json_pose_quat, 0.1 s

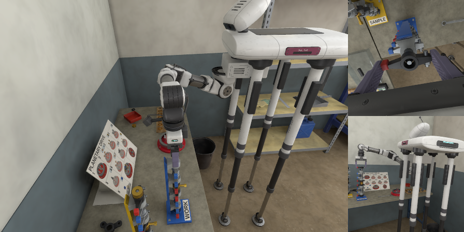R 481 541 382, 0 0 -100, 14 -99 0, 87. Base. Camera 434 1014 845, 8 -84 -54, -100 -7 -3
{"arm": {"position": [0.481, 0.541, 0.382], "rotation": [0.000, 0.998, 0.069, 0.000], "gripper": 0.087}, "base": [0.000, 0.000, 0.000]}

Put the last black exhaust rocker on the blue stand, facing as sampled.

{"arm": {"position": [0.481, 0.541, 0.367], "gripper": 0.077}}
